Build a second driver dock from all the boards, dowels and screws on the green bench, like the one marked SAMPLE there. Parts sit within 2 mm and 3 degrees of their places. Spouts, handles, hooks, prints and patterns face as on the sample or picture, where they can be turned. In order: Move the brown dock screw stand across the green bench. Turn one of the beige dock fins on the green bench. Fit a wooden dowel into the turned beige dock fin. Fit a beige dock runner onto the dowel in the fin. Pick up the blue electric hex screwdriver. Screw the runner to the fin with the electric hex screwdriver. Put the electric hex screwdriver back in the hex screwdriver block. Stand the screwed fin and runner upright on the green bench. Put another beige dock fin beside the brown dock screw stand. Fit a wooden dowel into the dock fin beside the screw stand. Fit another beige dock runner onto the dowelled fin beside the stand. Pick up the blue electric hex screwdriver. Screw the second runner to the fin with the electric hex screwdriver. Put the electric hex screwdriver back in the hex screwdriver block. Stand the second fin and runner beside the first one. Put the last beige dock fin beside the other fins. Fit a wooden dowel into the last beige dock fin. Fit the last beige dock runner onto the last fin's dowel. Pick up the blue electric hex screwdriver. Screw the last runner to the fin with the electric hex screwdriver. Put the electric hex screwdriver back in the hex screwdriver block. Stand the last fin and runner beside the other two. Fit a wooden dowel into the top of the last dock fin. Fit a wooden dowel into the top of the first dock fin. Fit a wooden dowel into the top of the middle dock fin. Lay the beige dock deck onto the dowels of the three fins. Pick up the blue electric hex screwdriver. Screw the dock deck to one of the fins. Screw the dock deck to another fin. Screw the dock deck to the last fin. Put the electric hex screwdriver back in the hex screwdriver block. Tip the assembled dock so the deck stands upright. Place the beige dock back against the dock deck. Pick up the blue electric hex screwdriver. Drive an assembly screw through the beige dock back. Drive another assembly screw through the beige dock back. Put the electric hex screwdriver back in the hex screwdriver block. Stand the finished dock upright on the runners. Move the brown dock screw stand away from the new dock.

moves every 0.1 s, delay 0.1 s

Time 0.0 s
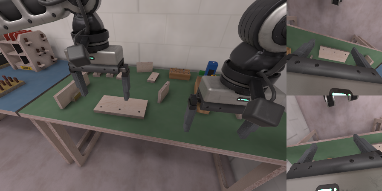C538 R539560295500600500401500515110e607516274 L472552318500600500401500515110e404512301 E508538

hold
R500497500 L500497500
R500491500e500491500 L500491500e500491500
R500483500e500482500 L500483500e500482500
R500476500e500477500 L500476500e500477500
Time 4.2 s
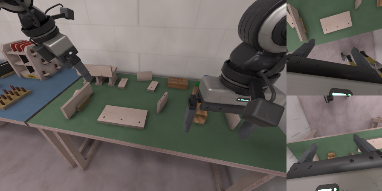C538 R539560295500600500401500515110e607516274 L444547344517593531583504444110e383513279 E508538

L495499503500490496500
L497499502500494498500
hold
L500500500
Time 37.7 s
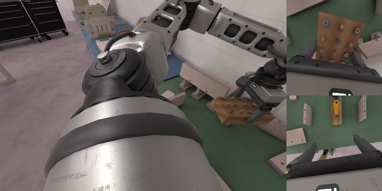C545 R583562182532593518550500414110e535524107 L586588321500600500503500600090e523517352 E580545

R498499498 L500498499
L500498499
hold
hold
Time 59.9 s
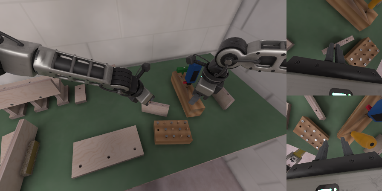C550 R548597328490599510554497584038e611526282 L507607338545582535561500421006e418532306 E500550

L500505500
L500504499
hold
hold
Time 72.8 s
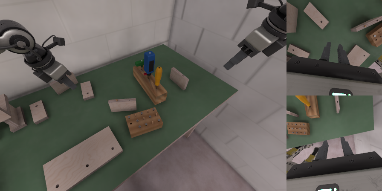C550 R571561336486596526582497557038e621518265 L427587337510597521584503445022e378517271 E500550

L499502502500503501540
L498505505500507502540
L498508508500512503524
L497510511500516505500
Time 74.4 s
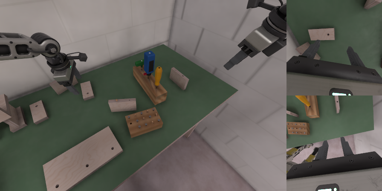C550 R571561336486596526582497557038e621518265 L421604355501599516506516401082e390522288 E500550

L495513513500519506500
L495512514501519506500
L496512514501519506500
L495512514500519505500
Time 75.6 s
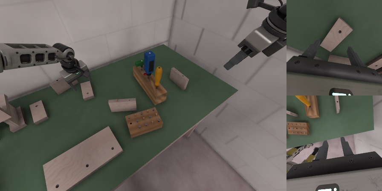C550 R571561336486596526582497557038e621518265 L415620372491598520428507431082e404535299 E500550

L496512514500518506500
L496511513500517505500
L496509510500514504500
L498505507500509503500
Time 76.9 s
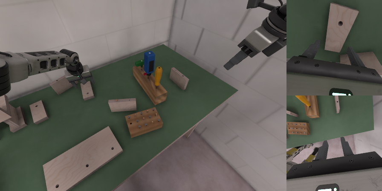C550 R571561336486596526582497557038e621518265 L413628379489597523409500458082e412544302 E500550

L500513500
L500508500
L501503501
hold
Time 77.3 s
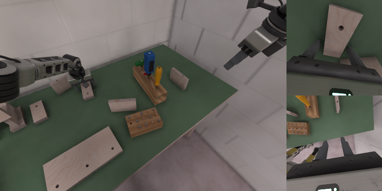C550 R571561336486596526582497557038e621518265 L413633379489596524410500457082e414547302 E500550

L500500500
hold
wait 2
L500500500500500500460
L500500500500500500460
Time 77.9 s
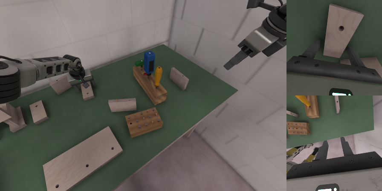C550 R571561336486596526582497557038e621518265 L413633379489596524410500457077e414547302 E500550

L500500500500500500460
L500500500500500500490
L500500500500500500490
L500500500500500500490
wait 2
L500497500
L500491500
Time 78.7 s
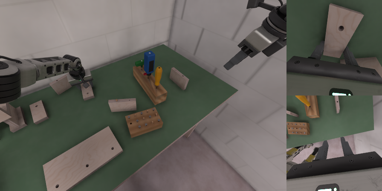C550 R571561336486596526582497557038e621518265 L413633379489597524410500457055e414547302 E500550

L501481497
L503471490
L506465480
L509463469e466460484
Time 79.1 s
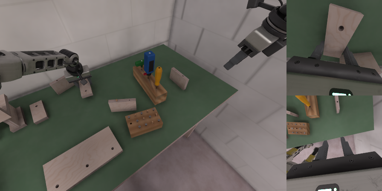C550 R571561336486596526582497557038e621518265 L415622375489596524410500457055e405537299 E500550

Re500499500 L511463462499500500500e469461480
L512463459
L513462459
L513462458
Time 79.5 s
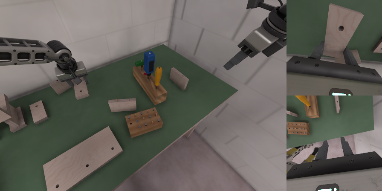C550 R571561336486596526582497557038e621518265 L420606359489596524410500457055e392522290 E500550

L512462458
L512462459
L511466464
L508475474
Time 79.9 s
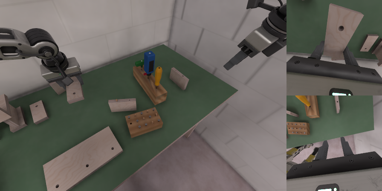C550 R571561336486596526582497557038e621518265 L425590342489596524410500457055e383515279 E500550

L505485484
L502493493
Le501497500
hold
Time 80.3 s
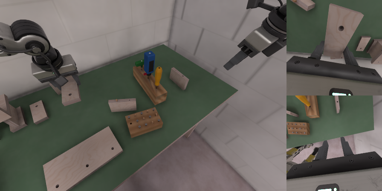C550 R571561336486596526582497557038e621518265 L426586337489597524410500457055e382514276 E500550

hold
hold
B501500504
B502500515
B504500531
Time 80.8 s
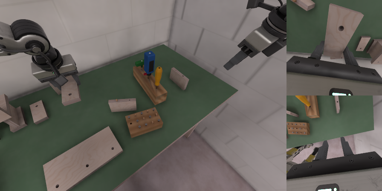C550 R571561336486596526582497557038e621518266 L426586338489597524410500457055e382513276 E500550

R498500501 B507500548
L499501499 B509501560
L499501500 B509501566
R499500500 B509501567
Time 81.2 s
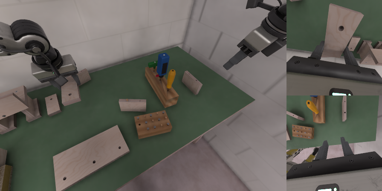C550 R570561337486596526582497557038e620518269 L426586337489597524410500457055e381513273 E500550

L499499499 B509500563
B507500553
R501500500 B505500538
L501499500 B503500521
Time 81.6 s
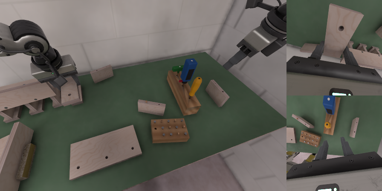C550 R570561337486596525582497557038e621518267 L425587337489597524410500457055e381514275 E500550

R502500499 L502499500
hold
R501500499
L500500500
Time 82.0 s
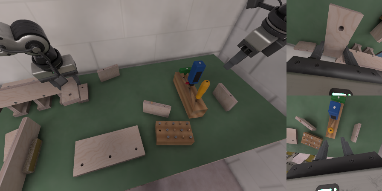C550 R571561337486596526582497557038e621518265 L426586337489597524410500457055e382513276 E500550

hold
hold
hold
L508502499500498500500
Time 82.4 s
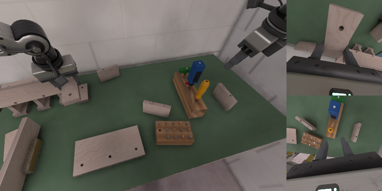C550 R571561336486596526582497557038e621518265 L426586338489597524410500457055e382513276 E500550

L517504497500494500500
L532507495500490500500
L544510493500486500500
L552513491500484500500
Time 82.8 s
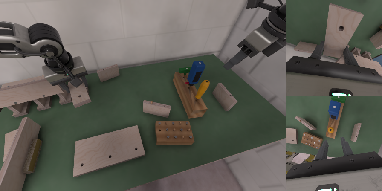C550 R571561336486596526582497557038e621518265 L441590335485596521418500442055e390513286 E500550

L554514491500483500500e542499537
L554514491500482499500e548501535
L554513491500482499500
L555513491500482499500
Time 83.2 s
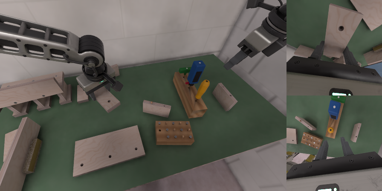C550 R571561336486596526582497557038e621518265 L461595332480596517433500426055e409513301 E500550

L555513491500482500500
L554513491500482500500
L554513490500482499500
L553513491500483499500
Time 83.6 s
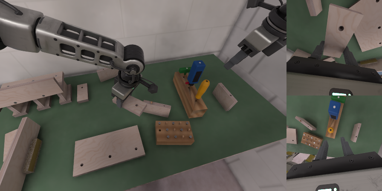C550 R571561336486596526582497557038e621518265 L484601328477597511455500410055e432519309 E500550

L549512492500485500500
L538509494500488500500
L524506496500492499500
L511503498
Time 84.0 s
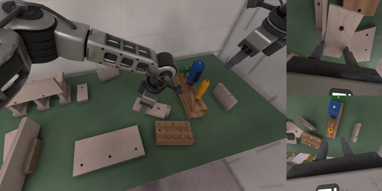C550 R571561336486596526582497557038e621518265 L501605325475597507472499404055e448525310 E500550

hold
hold
hold
L502500505
L505502511
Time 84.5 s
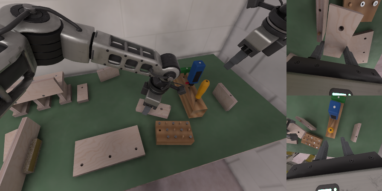C550 R571561336486596526582497557038e621518265 L502605325475597507473500404055e449526310 E500550

L509504519500499500500
L512506524
L512507523501500500500
L509508517501500500500
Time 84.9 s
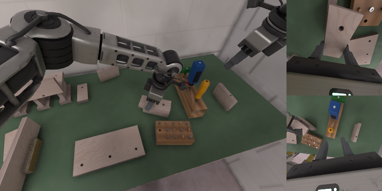C550 R571561336486596526582497557038e621518265 L506607333475597506474499403055e456530309 E500550

L504508509
L501509503
L500509501
L500509500
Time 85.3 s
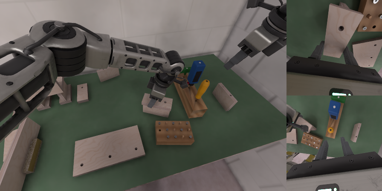C550 R571561336486596526582497557038e621518265 L507611337475597507474500403055e458532308 E500550

L500509500
L500509500
L500509500
hold
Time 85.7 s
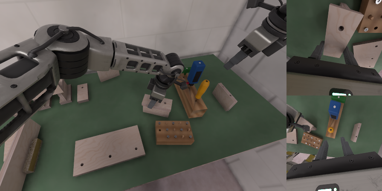C550 R571561337486596526582497557038e621518265 L507612337475596507474500403055e459533309 E500550

hold
L500509500
L500512500
L500514500
L500514500
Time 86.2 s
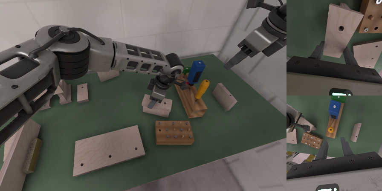C550 R571561337486596526582497557038e621518266 L508613338474596507474500403055e459534309 E500550

hold
hold
L500509500
L500504500
L500503500
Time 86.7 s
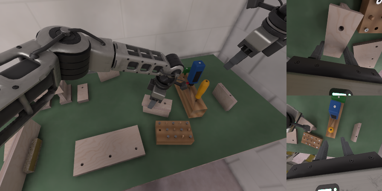C550 R571561337486596526582497557038e621518265 L507613337474596507474500404055e459533309 E500550

hold
hold
hold
L500500500500500500500
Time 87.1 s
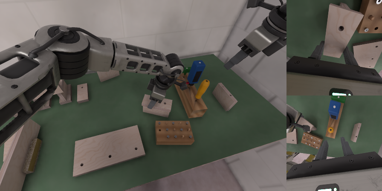C550 R571561336486596526582497557038e621518265 L507613337474596507474500404055e459533308 E500550

hold
hold
hold
R499502503499502500526 L500500500500500500521
R497504507498504499500
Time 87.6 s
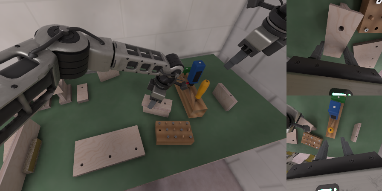C550 R571561337486596526582497557039e621518266 L507613337474596507474500404055e459533308 E500550

R494508514495507499500
R490511521493510498500
R488514527492513498500 L500498500
R486516530491515497500 L500494500500500499500
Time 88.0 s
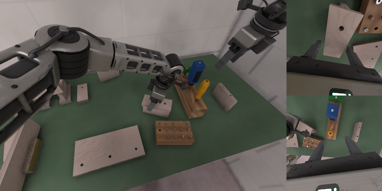C550 R568565344491598519588499547064e614516277 L507613337474596507474500404076e459533308 E500550

R486516531491516497500 L499486500499500497500
R486515530491516497500 L498480500498500495500
R487514527492515498500 L496476501498500491500
R489512523493512498500 L494477502497500487500
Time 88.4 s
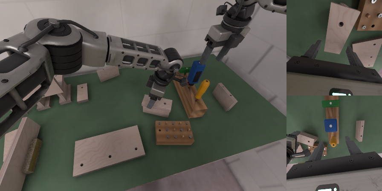C550 R562571356498600507597500525064e599516293 L507606337480598506474500404076e452528310 E500550

R492508517495509499500 L489482503495500484500
R495505511497506499500 L485489504495500482500
L483498505495500481500
R499501501 L483506505495500481500
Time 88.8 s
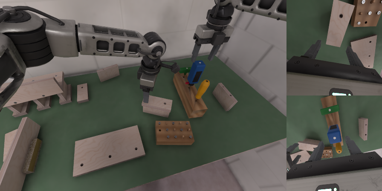C550 R559575363500600500599500513064e591518298 L502599338504600500474501404076e433528310 E500550

L484513504494500482500
L487518503494500482500
L491522502495500481500
L494524502495500481500
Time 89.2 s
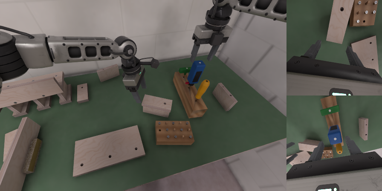C550 R559575363500600500599500513064e591518298 L496605340531595491474500404076e419539305 E500550

L497523501495500483500
L499521501496499486500
L501515500498499490500
L501509500499500494500
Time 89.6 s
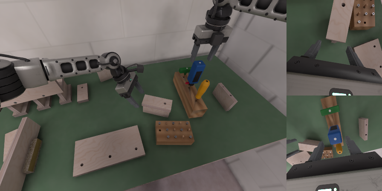C550 R559575363500600500599500513064e591518298 L495615340552584486474500403076e414550301 E500550

L501504500499500497500
L500501500
hold
hold
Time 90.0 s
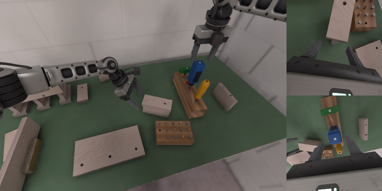C550 R559575363500600500599500513064e591518298 L495616340555582485474500403076e414551301 E500550

R501503501 L501502499500501500466
R502509501 L503504499
R502519501499500501500 L507509498
R501529501 L509512498
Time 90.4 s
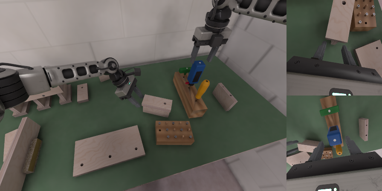C550 R559578363500600500599501513064e591520299 L496618340555582485473500404042e416552301 E500550

R500537501 L509515497
R500539500 L510515498
R500534500 L510515497
R500526500 L509513497
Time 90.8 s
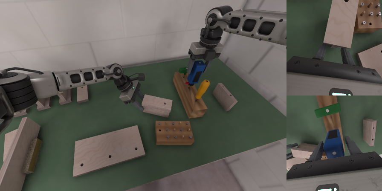C550 R559594363499600499599501513064e591527300 L500624339555582485473500404042e420556301 E500550

R500516500 L506509498
R500509500 L504506499
L502503500
L501501500500501500500
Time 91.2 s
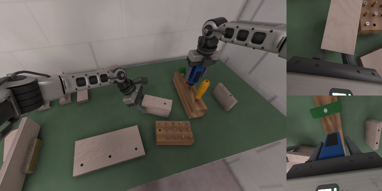C550 R559599363499600499599501513064e590529300 L502627338555582485473500404042e422557301 E500550

L500500500
hold
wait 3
R499500499
hold
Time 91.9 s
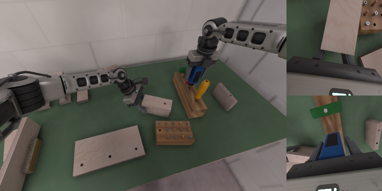C550 R559599363499600499599501513064e590529300 L502627338555582484473500404042e422557301 E500550

R500500500
hold
hold
R500500500500500500460 L500500500500500500460
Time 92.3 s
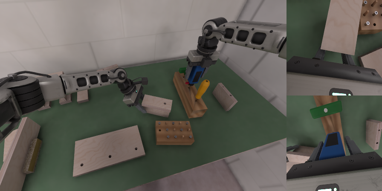C550 R559599363499600499599501513064e590529300 L502627338555582484473500404042e422557301 E500550

R500500500500500500460 L500500500500500500460
R500500500500500500460 L500500500500500500472
R500500500500500500490
R500500500500500500490
R500500500500500500490
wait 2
R500497500
R500492500e501492500 Le500501500
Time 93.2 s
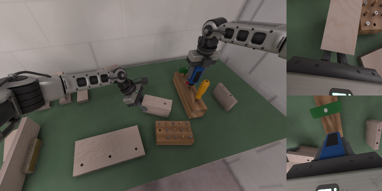C550 R559598363499600499599501513042e590529300 L502627338555582484473500404017e422557301 E500550

R500481500
R500469500
R499460499500499500500
R497458497
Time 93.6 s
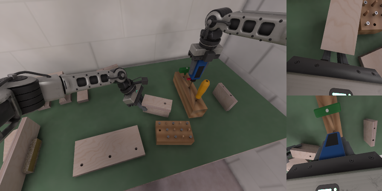C550 R559587363499600499599501514042e591523299 L502627338555582484473500404017e422557301 E500550

R492460491500497500500
R485465481500494500500
R476472471500491500500
R470481464500489500500
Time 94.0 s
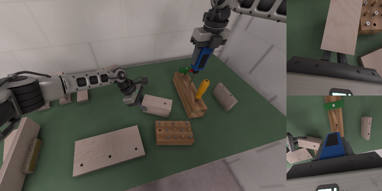C550 R553573355499600500598501522042e594516296 L502627338555582484473500404017e422557301 E500550

R467488460500488500500
R465493458500488500500
R465498457500489500500
R464502457500489500500e496493501
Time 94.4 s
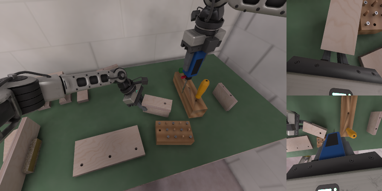C550 R539570338500600500592500538042e596513294 L502627338555582484473500404017e422557301 E500550

R464505458500489500500
R464508458499488500500
R468514460499489500500
R471521465500489500500
